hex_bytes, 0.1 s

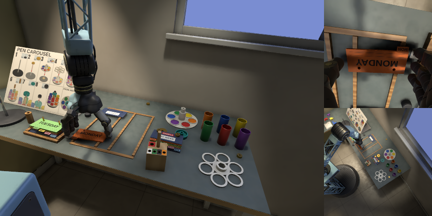R -258 432 550, -1 100 1, -99 -1 15, 137, tips 0 -82 176, 30 79 178, 0 79 178, -30 79 178. Camera 1268, 4 48 88, 100 -9 0

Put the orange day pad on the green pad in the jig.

7F87FA82C80F80A809196800800800800800800800800800800800800
